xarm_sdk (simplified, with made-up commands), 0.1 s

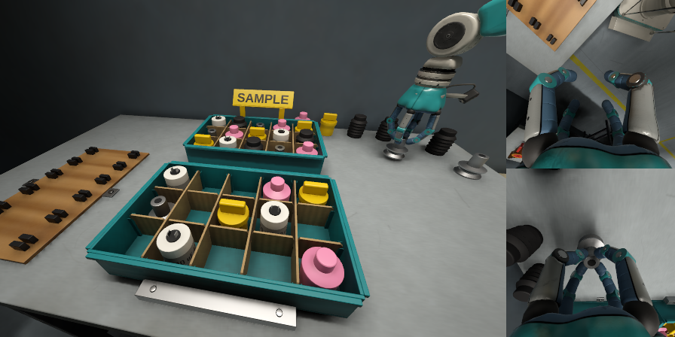R 403 -557 59, -1 0 -100, -22 98 0, 17, tips 0 -14 123, 16 0 123, 0 17 123, -15 0 122. L 391 365 198, 1 0 -100, -50 -87 0, 56, tips 0 35 123, 35 0 123, 0 -34 123, -35 0 123. Base. Head -23 37. Camera 157 -34 282, 74 -31 -60, -39 -92 0
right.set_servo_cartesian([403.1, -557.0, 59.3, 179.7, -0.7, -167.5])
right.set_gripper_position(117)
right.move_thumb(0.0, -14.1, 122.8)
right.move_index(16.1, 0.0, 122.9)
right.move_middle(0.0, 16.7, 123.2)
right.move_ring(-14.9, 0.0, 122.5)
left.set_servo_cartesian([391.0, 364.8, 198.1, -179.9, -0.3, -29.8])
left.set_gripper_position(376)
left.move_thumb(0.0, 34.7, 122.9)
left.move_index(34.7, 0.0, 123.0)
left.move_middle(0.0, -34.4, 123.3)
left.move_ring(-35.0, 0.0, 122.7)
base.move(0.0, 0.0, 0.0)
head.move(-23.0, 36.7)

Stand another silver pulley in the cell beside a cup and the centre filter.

right.set_servo_cartesian([403.5, -545.0, 94.0, 179.7, -0.6, -167.5])
right.set_gripper_position(16)
right.move_thumb(0.0, 5.9, 110.8)
right.move_index(-10.9, 0.0, 105.0)
right.move_middle(0.0, -11.4, 105.1)
right.move_ring(11.1, 0.0, 105.4)
left.set_servo_cartesian([390.8, 365.1, 198.1, -179.9, -0.3, -29.8])
left.move_thumb(0.0, 34.5, 122.8)
left.move_index(34.3, 0.0, 122.9)
left.move_middle(0.0, -34.5, 123.2)
left.move_ring(-35.1, 0.0, 122.6)
base.move(-0.2, 0.0, 0.0)
